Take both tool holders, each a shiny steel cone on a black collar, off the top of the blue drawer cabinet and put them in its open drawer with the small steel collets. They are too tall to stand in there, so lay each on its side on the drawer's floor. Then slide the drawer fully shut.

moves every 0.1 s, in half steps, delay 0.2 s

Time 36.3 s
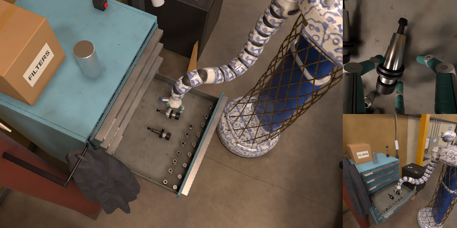C569 R509994445484597479549526583083t500451646i543525647m457525646e583933481

R504498500500488500500t500503500
R504498500500486500500
R503498499500486500500
R503498499500488500500
R503498499500490500500
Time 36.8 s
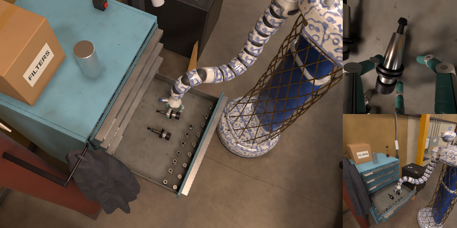C569 R509994446486597478542526587083t500450647i543525647m457525646e581933482

R504498500500492500500
R504498500500494500500
hold
hold
hold
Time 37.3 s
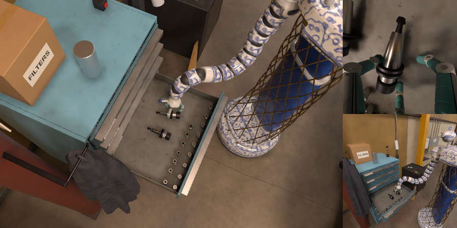C569 R509994446487597478537525589084t500450647i543525647m457525646e581932482

R502472501t500493500i510505500m491505500
R504444500t500488500i512506500m489507500
R510408491501498503500t500486500m490506500
R521388481500498504500t500492500
R544384460501496507500t500498500e529464464
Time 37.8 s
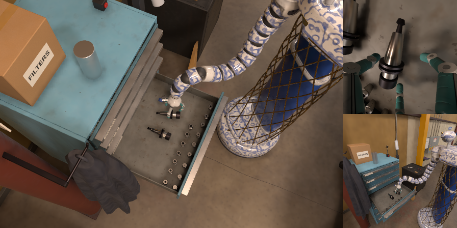C569 R509989446487597477537526589102t500441647i551530647m449530647e580931482

R564390443504494511500e556464442
R581398429505492513500e585456410
R588404423504492515500e606446391
R595408422504492515500e613442390
R595410422504494515500e617440396
